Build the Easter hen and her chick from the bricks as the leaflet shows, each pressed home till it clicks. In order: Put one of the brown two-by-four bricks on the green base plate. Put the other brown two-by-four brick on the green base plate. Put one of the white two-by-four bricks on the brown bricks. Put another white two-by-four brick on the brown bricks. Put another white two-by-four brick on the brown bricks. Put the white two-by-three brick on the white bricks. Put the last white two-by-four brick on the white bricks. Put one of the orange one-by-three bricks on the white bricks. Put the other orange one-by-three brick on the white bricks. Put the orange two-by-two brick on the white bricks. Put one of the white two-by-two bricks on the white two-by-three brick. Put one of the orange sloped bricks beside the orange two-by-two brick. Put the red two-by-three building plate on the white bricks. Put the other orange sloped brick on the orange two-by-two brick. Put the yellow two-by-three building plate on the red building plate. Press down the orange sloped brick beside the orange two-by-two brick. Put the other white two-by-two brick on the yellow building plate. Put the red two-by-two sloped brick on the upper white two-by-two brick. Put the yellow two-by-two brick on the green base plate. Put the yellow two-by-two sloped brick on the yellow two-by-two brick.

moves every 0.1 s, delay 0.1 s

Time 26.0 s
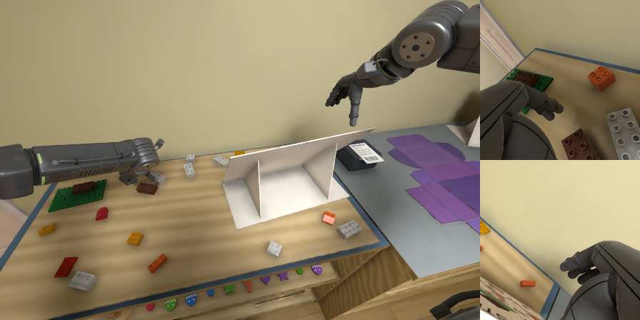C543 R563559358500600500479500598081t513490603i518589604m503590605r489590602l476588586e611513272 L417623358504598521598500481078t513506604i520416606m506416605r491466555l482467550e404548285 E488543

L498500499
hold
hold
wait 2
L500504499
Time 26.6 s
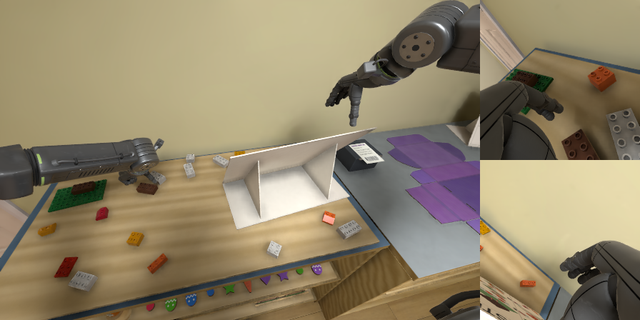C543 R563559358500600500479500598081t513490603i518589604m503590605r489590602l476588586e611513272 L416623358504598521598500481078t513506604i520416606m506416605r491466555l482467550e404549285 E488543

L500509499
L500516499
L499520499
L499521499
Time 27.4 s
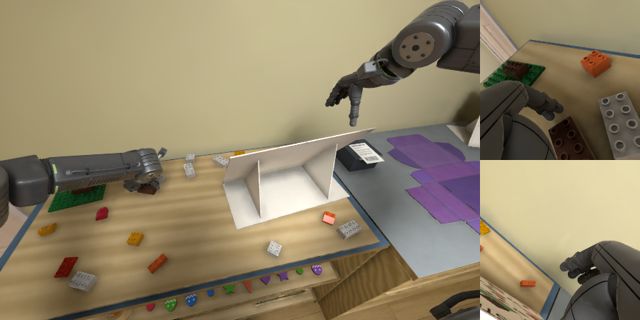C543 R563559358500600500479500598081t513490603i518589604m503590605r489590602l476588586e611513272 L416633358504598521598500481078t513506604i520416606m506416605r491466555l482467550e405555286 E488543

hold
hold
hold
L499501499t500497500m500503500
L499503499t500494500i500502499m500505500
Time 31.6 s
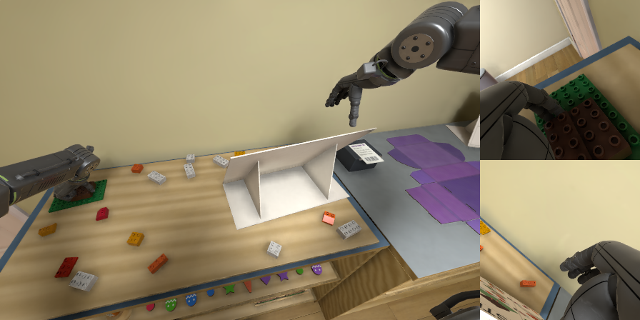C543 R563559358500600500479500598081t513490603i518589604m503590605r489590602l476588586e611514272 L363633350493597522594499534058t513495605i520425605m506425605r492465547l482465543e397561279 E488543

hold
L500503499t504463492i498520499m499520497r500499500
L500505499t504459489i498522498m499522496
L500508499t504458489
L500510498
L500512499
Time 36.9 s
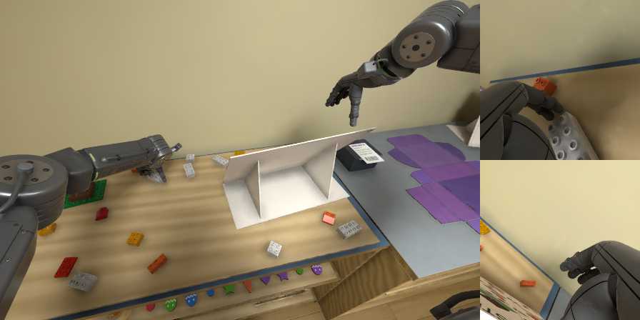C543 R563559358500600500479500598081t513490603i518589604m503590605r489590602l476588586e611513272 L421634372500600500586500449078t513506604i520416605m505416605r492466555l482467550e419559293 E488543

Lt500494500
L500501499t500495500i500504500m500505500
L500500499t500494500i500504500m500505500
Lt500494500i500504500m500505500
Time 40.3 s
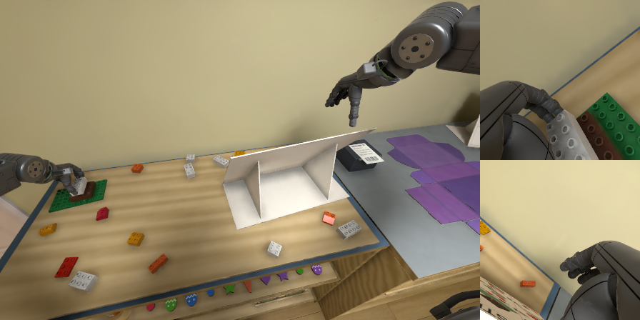C543 R563559358500600500479500598081t513490603i518589604m503590605r489590602l476588586e611513272 L361627354499600499534500406058t513495605i520425605m506425605r491465547l482465542e384558263 E488543

hold
hold
hold
L501500498499501501500
L501499498
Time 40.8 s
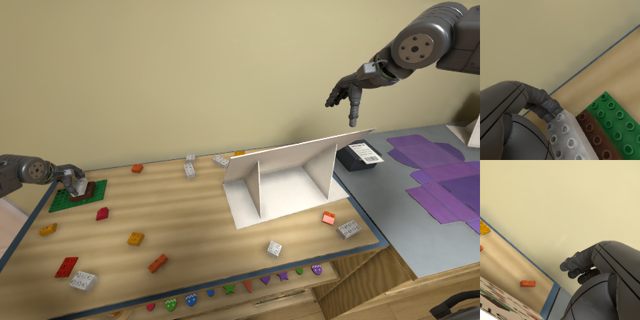C543 R563559358500600500479500598081t513490603i518589604m503590605r489590602l476588586e611513272 L361627354499600499534500406058t513495605i520425605m506425605r491465547l482465542e384558264 E488543

hold
L500500499
hold
hold
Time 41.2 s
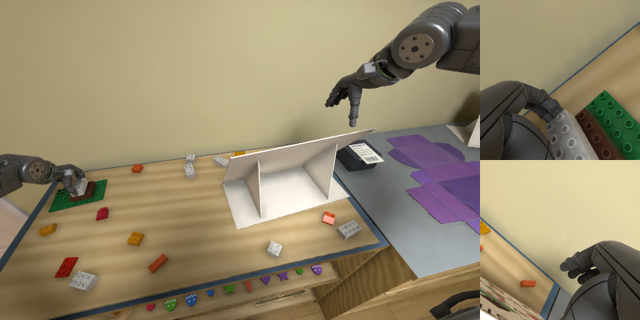C543 R563559358500600500479500598081t513490603i518589604m503590605r489590602l476588586e611513272 L361627354498600499533499406058t513495605i520425605m506425605r491465547l482465542e384558264 E488543

L501500499
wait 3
L500503499t502460490i499520499m499521496r500499500
L500505499t502458489i499521499m499522496
L500508499i499522498
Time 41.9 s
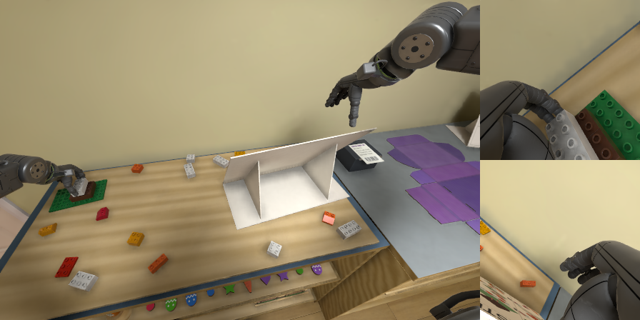C543 R563559358500600500479500598081t513490603i518589604m503590605r489590602l476588586e611514272 L361628354498600499533499406057t513495605i520425605m505425605r492464547l482465542e384558264 E488543

L500510499
L500513499
L500514499
L500514499
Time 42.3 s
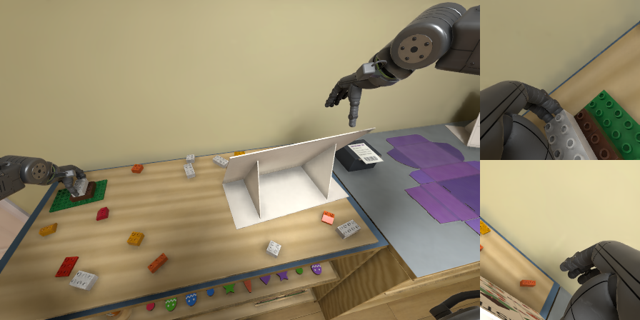C543 R563559358500600500479499598081t513490603i518589604m503590605r489590602l476588586e610514273 L361629355498600499533500406057t512495604i520425605m505425605r492464547l482465542e384559265 E488543

hold
hold
hold
L499506498
L499502498499501499500
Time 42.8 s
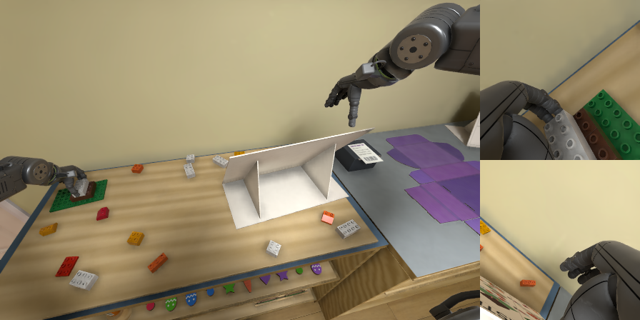C543 R563559358500600500479500598081t513490603i518589604m503590605r489590602l476588586e610514273 L361629355498600499533500406057t512495604i520425605m505425605r492464547l482465542e384559266 E488543

L499504498500501497500
L499507498501501494500
L498509498502500493500
L498512498502500493500
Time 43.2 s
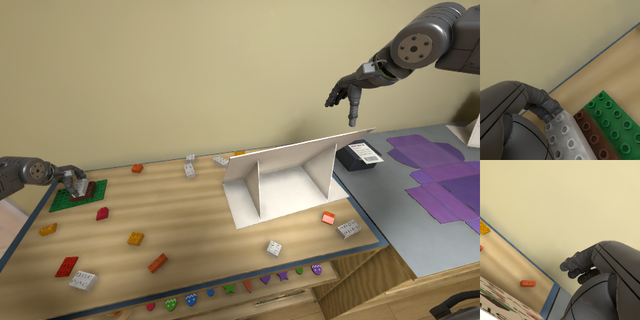C543 R563559358500600500479500598081t513490603i518589604m503590605r489590602l476588586e610513273 L361629355503600501533500406057t512495604i520425605m505426605r492464547l482465542e384560265 E488543

L499512498
L499512498
hold
hold
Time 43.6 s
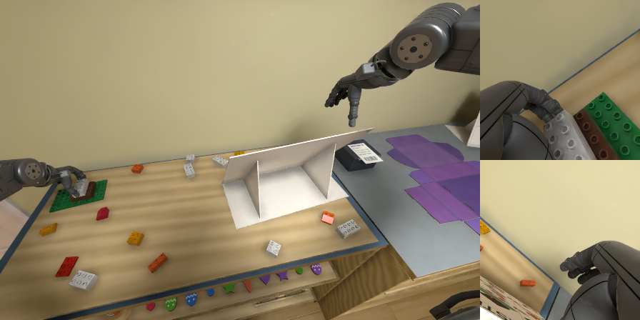C543 R563559358500600500479500598081t513490603i518589604m503590605r489590602l476588586e610514273 L360629355506600502533500406057t512495604i520425605m505426605r492464547l482465542e384562265 E488543

hold
L500507499t501477498i499511500m500511499
L501503499500500500500t499500500i500501500m500501500
L501501499t500501500i500499500m500499500
L500499499t500501500i500498500m500499500
Lt500501500i500498500m500498500
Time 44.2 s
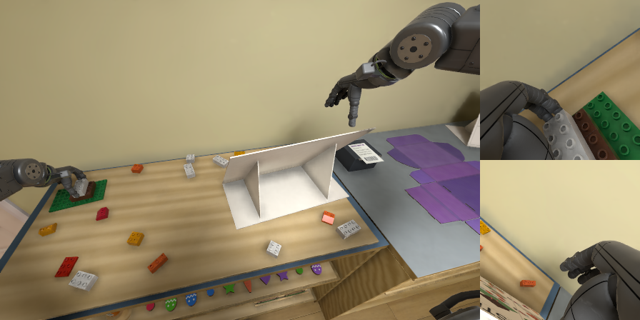C543 R563559358500600500479500598081t513490603i518589604m503590605r489590602l476588586e611513272 L361630355506600502533500406062t512498604i520424605m505424605r492464547l482465542e384561263 E488543

L501494498t500501500i500497500m500497500
L502490498t501508499i500493500m500492500r500502502l500501503e500492500
L504486500t501509500i500493501m500490501r500501503
L512481503t500506500i500495500m500494500r500502506l501502505
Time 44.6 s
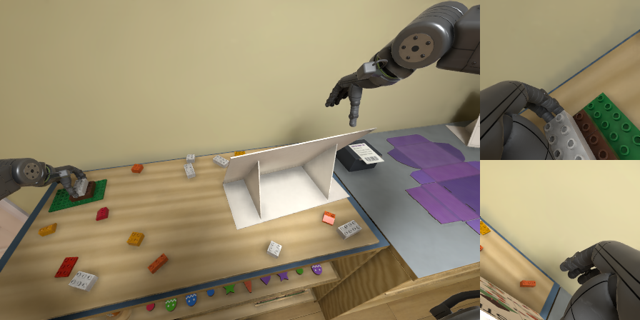C543 R563559358500600500479500598081t513490603i518589604m503590605r489590602l476588586e611513272 L362628354506600502533500406073t512503604i520418605m505418605r492465548l482465544e383559263 E488543

L523478506500499501500i500499500m500499500l500501502
L540477511500498501500t500499500m500502500r500500503l500500501
L555479515r500500502l500500501
L567483518499498501500t500499500r500500502e514478518
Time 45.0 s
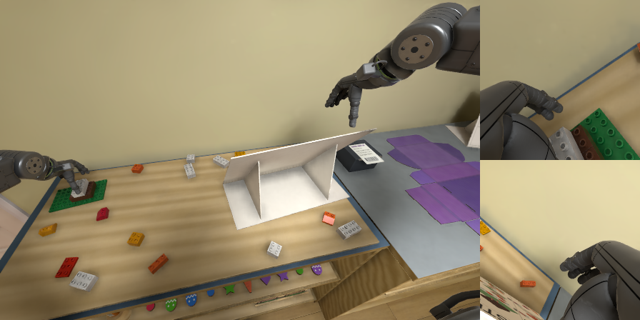C543 R563559358500600500479500598081t513490603i518589604m503590605r489590602l476588586e611514272 L369622357506600502534500406079t513507604i520415605m505415605r492466553l482467547e384554263 E488543

L573486520499498502500
L575490521499497502500l500500501
L576492522500497502500l500500501
L577495522500497501500l500500501e533490534
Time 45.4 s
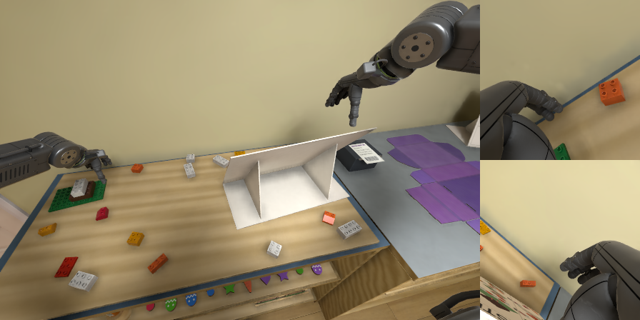C543 R563559358500600500479500598081t513490603i518589604m503590605r489590602l476588586e611513272 L392617364504600501537500407078t513506604i520415605m505416605r492466555l482467548e390548272 E488543

L577497522500498501500l501500501
L577499521500498501500
L577502521499498501500
L577504521499497501500l500500501e552505537
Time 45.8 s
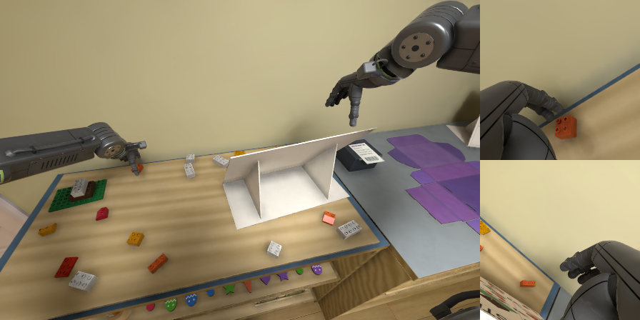C543 R563559358500600500479500598081t513490603i518589604m503590605r489590602l476588586e611513272 L416616371502600501539500408078t513506604i520415605m505416605r492466555l482467549e402546283 E488543

L575507521e556507535
L568510519500498501500e555512531
L558512515500498501500e548520525
L542513511e536522517
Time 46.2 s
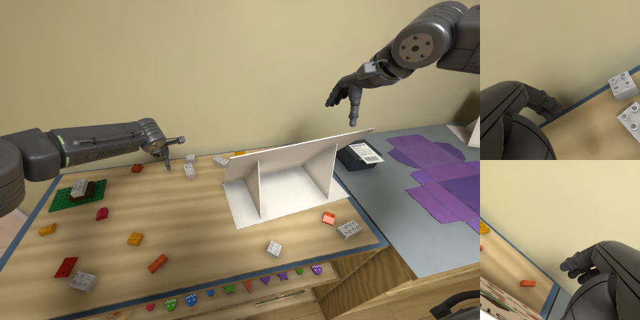C543 R563559358500600500479500598081t513490603i518589604m503590605r489590602l476588586e610513272 L439619378501600500542499409078t513506604i520415605m505416605r492466555l482467550e418549293 E488543

L526514506e523521510
L513510502
L505506500
hold
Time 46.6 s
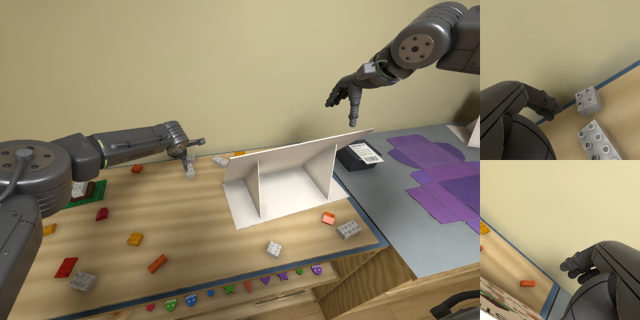C543 R563559357500600500479500598081t513490603i518589604m503590605r489590602l476588586e610513272 L448623381500600499543499410078t513506604i520415605m505416605r492466555l482467550e424554295 E488543

hold
hold
L500503499
L501508499
L502515500500501501500
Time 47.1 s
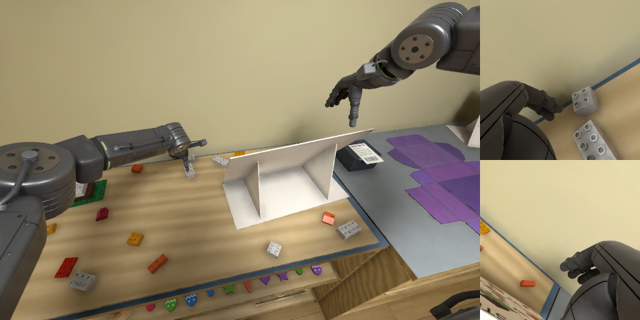C543 R563559358500600500479500598081t513490603i518589604m503590605r489590602l476588586e610514272 L448624381500600500542500409078t513506604i520415605m505416605r492466555l482467550e424555295 E488543

L502520500
L501521499
L500520499
L499515498
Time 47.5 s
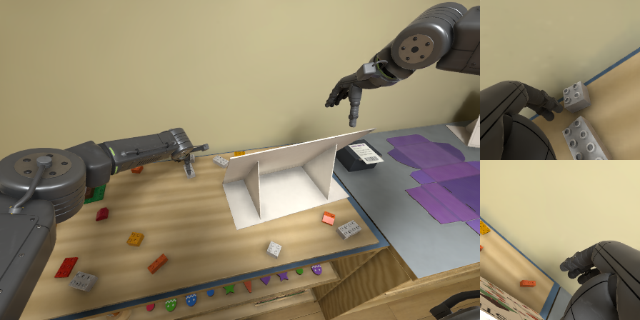C543 R563559358500600500479500598081t513490603i518589604m503590605r489590602l476588586e610513272 L449630381499600499542500409078t513506604i520415605m505416605r492466555l482467550e427560296 E488543

L499511498
hold
L500503499
hold
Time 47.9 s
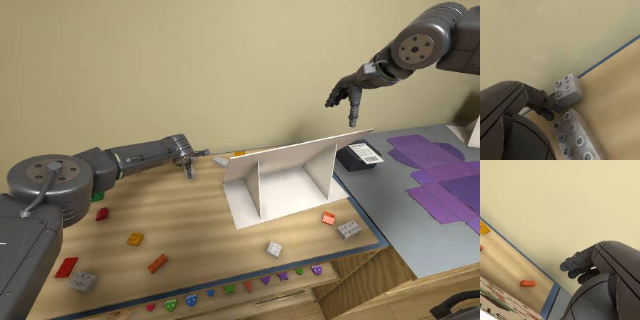C543 R563559358500600500479500598081t513490603i518589604m503590605r489590602l476588586e610513272 L449634381499600500542500409078t513506604i520415605m505416605r492466555l482467550e427562296 E488543

hold
hold
hold
L499501498t500494500i500505500m500505500
L499502498
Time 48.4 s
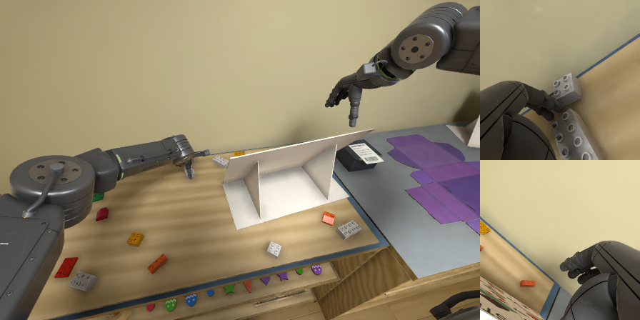C543 R563559358500600500479500598081t513490603i518589604m503590605r489590602l476588586e610513272 L449634381499600500542500409075t513504604i520417606m505417605r492466555l482467550e427562296 E488543

Lt500495500i500504500m500505500
Lt500495500i500504500m500505500
Lt500494500i500504500m500505500
Lt500494500i500504500m500505500
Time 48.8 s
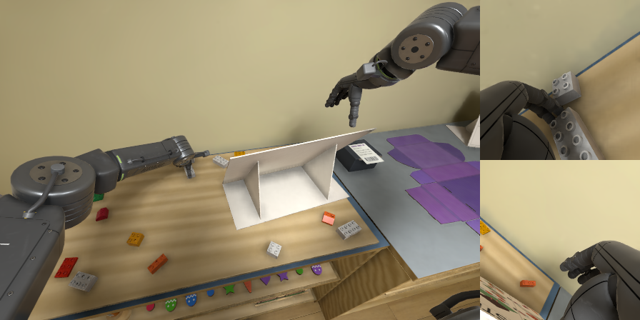C543 R563559358500600500479500598081t513490603i518589604m503590605r489590602l476588586e610513272 L449635381499600500542500409061t513497604i520423605m505423605r492466555l482467550e427562296 E488543

Lt500499500i500504500m501500500
L499498499t500489500i500504500m500505499r500500499l500500499
L499493499t501476498i499509500m500511498r500500497l500500498
L496485498t502466495i499514500m500515498
L485478494t502468495m500515498l501500498
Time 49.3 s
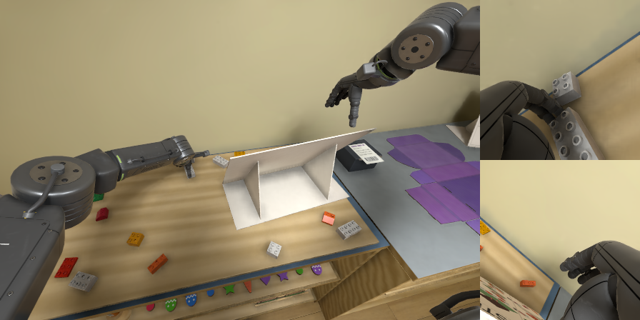C543 R563559358500600500479500598081t513490603i518589604m503590605r489590602l476588586e610513272 L449634381499600500542500409059t513495604i520424605m505424605r492466553l482467549e427561296 E488543

L471473490500501499500t502468494i499517499m500517497r500500498l501499498e470479491
L453472485r500500498e458477484
L438473481500502500500r500500498l500500498e451476478
L428476477500502500500e446480471
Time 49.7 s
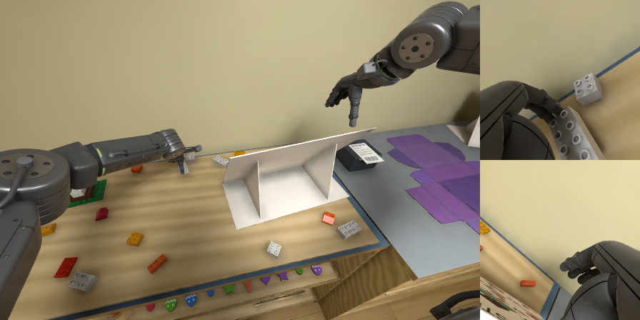C543 R563559357500600500479500598081t513490603i518589604m503590605r489590602l476588586e610513271 L441627379500600500541500409058t513495605i520424605m506424605r492466551l482466547e419556293 E488543

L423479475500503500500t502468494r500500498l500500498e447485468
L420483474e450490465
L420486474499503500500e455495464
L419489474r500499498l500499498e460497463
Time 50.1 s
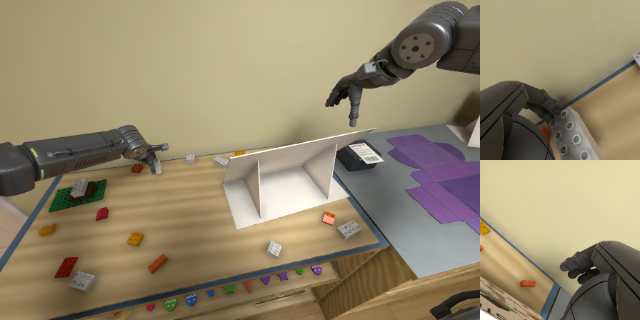C543 R563559358500600500479500598081t513490603i518589604m503590605r489590602l476588586e611514272 L415620371500600500538500408058t513495605i520425605m506424605r492466549l482466544e398549280 E488543

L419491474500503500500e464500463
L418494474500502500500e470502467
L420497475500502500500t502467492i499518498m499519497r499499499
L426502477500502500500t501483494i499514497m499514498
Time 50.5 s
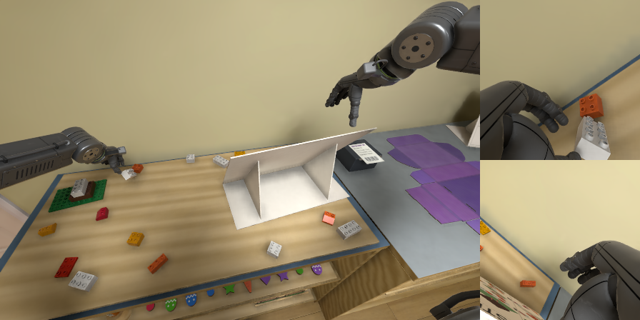C543 R563559358500600500479500598081t513490603i518589604m503590605r489590602l476588586e611514272 L390617363500600500536500407015t514467600i519440605m505440602r492465547l482465543e388549269 E488543

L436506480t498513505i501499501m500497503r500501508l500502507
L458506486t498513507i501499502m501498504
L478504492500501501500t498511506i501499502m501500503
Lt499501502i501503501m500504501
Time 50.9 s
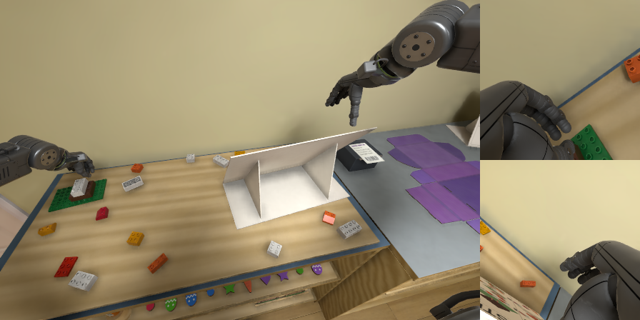C543 R563559358500600500479500598081t513490603i518589604m503590605r489590602l476588586e611513272 L371618358500600500534500406015t513471603i519444605m505443605r492466554l482467549e384553264 E488543

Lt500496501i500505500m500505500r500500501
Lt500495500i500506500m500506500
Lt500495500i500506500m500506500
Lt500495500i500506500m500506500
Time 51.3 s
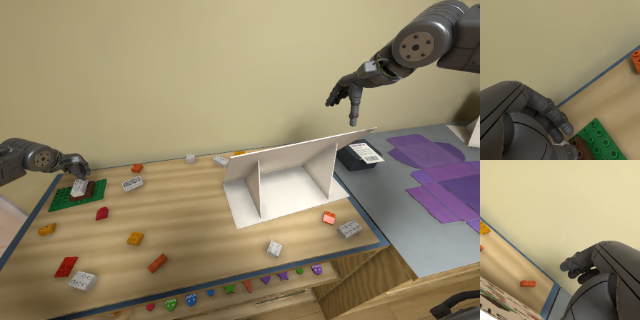C543 R563559358500600500479500598081t513490603i518589604m503590605r489590602l476588586e611513272 L370618357500600500534500406006t513468605i520450606m505450606r492466555l482467550e384553263 E488543

L502498499500501501500t500506500i500497500m500497500
L506493499499505503500t500513500i500490500m500490500
L513490499498511506500t500518500i500484500m500484500
L523490498498521512500t500519500i500483500m500483500
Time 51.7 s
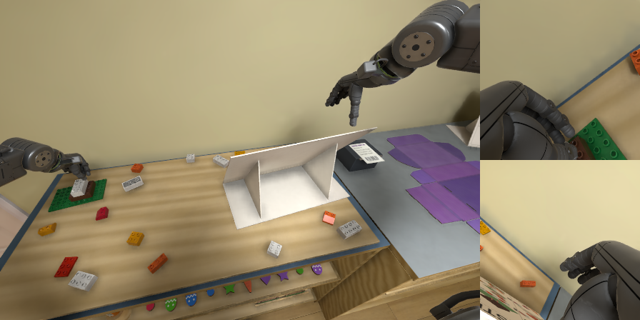C543 R563559358500600500479500598081t513490603i518589604m503590605r489590602l476588586e611513272 L371618357498600499531500405016t513474605i520446606m505446606r492466555l482467550e384552263 E488543

L533494498498531518500t500519500i500482500m500483500
L542499496499538523500t500518499i500483499m500483499
L546503496501543526500t500517499i500484499m500484499e499493497
L548507495504545527500m500489500e499495498
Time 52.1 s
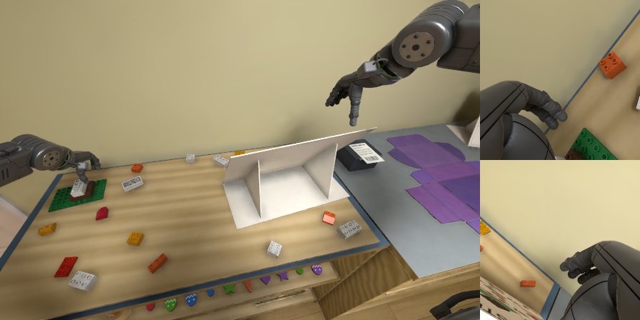C543 R563559358500600500479500598081t513490603i518589604m503590605r489590602l476588586e611513272 L380616357478598501499501400061t513497605i520424606m506424605r492466555l482467550e383550262 E488543

L548511494507545527500t500506500
L548514493511545525500
L546516492513544523500
L542519492514541520500
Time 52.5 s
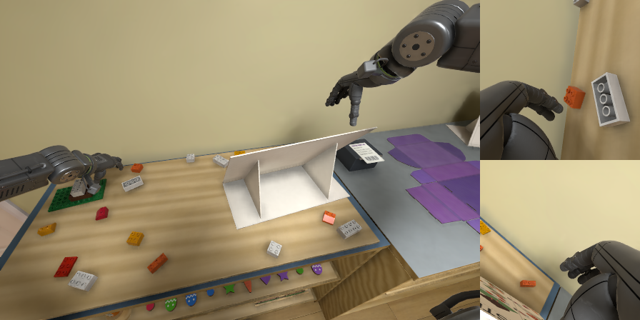C543 R563559358500600500479500598081t513490603i518589604m503590605r489590602l476588586e611513272 L394619357456586525451500413078t512506605i520416605m506416606r492466555l482467550e382551260 E488543

L536519493513535516500
L527518495511527511500
L517516496508518506500
L508511498
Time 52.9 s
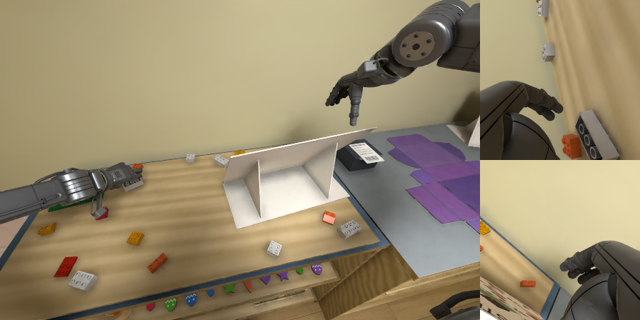C543 R563558358500600500479500598081t513490603i518589604m503590605r489590602l476588586e611513272 L405624356456573553423499437078t512506605i520416605m506416606r492466555l482467550e381558258 E488543

hold
L501501499
hold
hold
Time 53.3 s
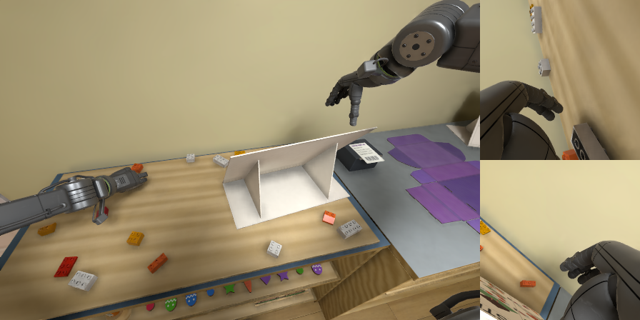C543 R563558358500600500479500598081t513490603i518589604m503590605r489590602l476588586e611513272 L407626356459571557419500441078t512506605i520416605m506416606r492466555l482467550e380559257 E488543

hold
L498502502
L496505506
L493510510500501500500
L491514513
L491514513
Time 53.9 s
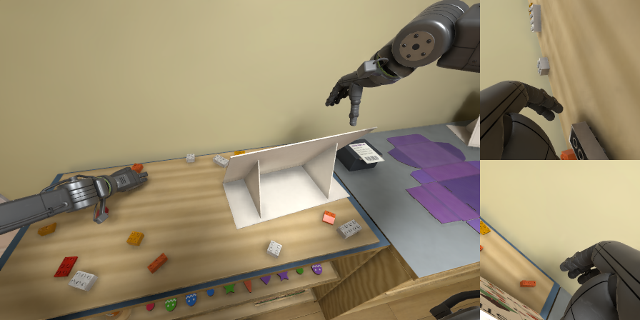C543 R563558358500600500479500598081t513490603i518589604m503590605r489590602l476588586e611513272 L405628358459571557419500441078t512506605i520416605m506416606r492466555l482467550e382560260 E488543

L492513511
L493510508
L495507506
hold
